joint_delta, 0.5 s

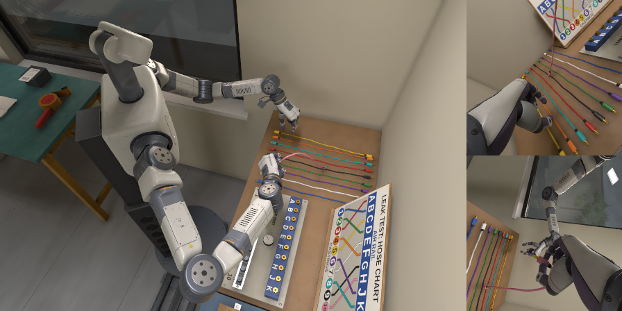R joints 49 81 -68 121 145 -26 -139, 474 -195 263, 74 40 -54, -38 91 16, 1, tips 20 35 105, 19 57 108, 6 45 62, -10 44 56, -22 42 50. L joints 39 16 -32 81 51 -71 -22, 617 64 119, -2 -7 -100, -62 78 -4, 16, tips 15 -25 125, 15 -68 125, 6 -44 74, -10 -40 66, -21 -39 60. Torso joints 852. Base. Camera 216 -780 1203, 9 58 -81, 96 -26 -8

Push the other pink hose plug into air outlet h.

R428541547488610404212499t500511495i503488493m500500500r500500500l500500500 L577426481356484511498499t500500500i500500500m500500500r500500500l500500500
